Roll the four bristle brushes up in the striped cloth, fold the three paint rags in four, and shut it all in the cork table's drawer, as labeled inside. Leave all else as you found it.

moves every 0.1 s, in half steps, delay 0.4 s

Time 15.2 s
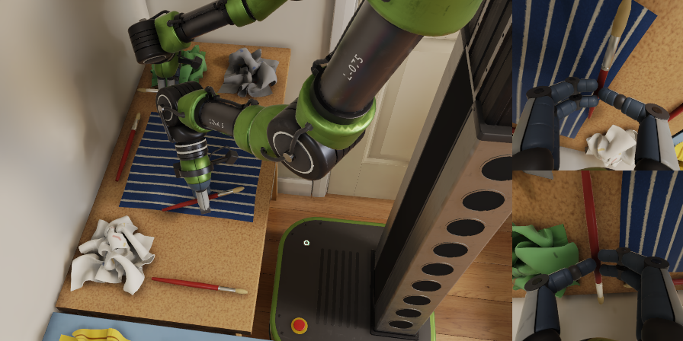C555 R443725466500600500489500401003t500489629i512509631m488509631e516625448 L466725390500600500527500404000t500510630i512491630m488495628e517628355

L521498537500456500500
L522498538500456500500
L522498538500456500500
L524500537502456499500
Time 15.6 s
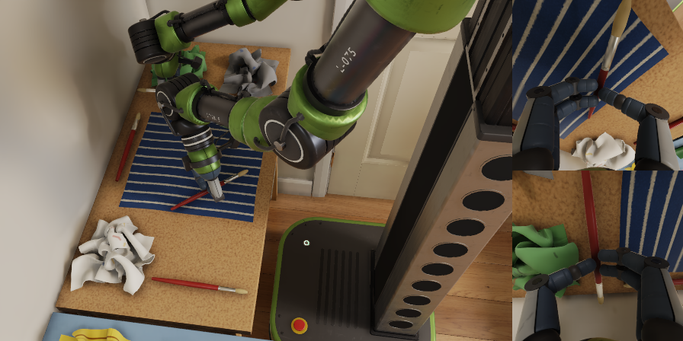C555 R443725466500600500489500401003t500489629i512509631m488509631e516625448 L469725396500600500550500413000t500510630i512491630m488495628e515627359

L521498537502454499500
L521498537502454499500
L523498535500456500500
L521500534500456500500
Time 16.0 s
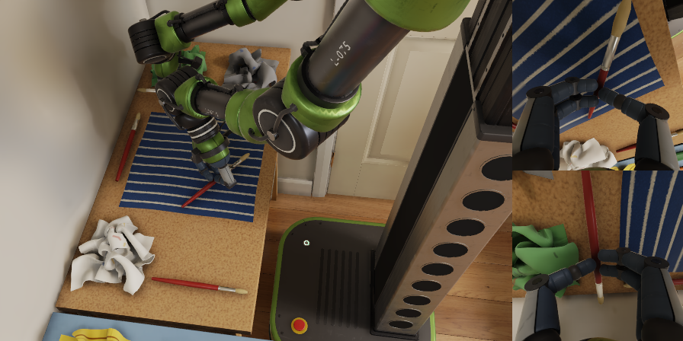C555 R443725466500600500489500401003t500489629i512509631m488509631e516625448 L473725402500600500570500428000t500510630i512491630m488495628e513626362

L518500529500456500500
L515500524500456500500i500503499m500500501
L517508527502458499500
L522518531502462499500
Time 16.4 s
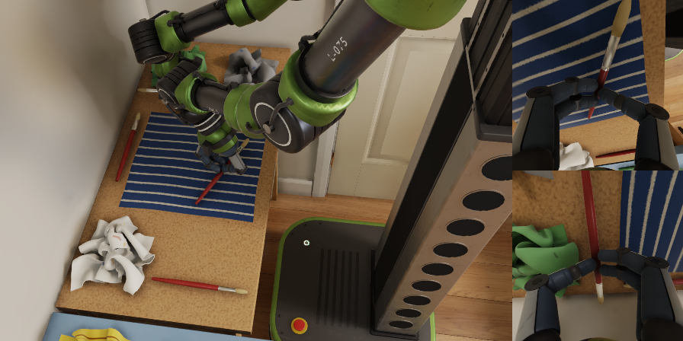C555 R443725466500600500489500401003t500489629i512509631m488509631e516625448 L476725408500600500586500448000t500510630i512491630m488495628e512625364

L524534530502468499500
L519540523501476502500
L513534511
L506518505
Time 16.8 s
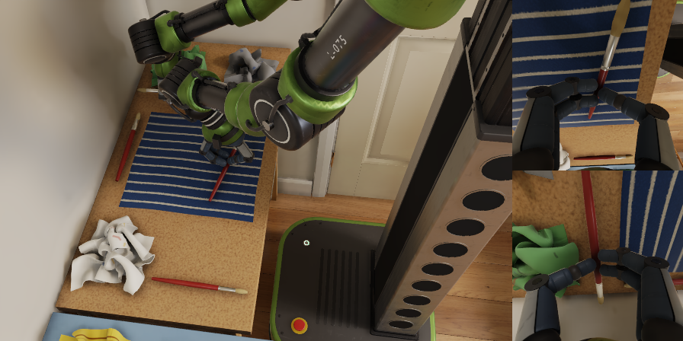C555 R443725466500600500489500401003t500489629i512509631m488509631e516625448 L478726413500600499596500471000t500510630i512491631m488495629e512625364

L503506500500498500500t500497498
hold
Lt500497499
Li500502500
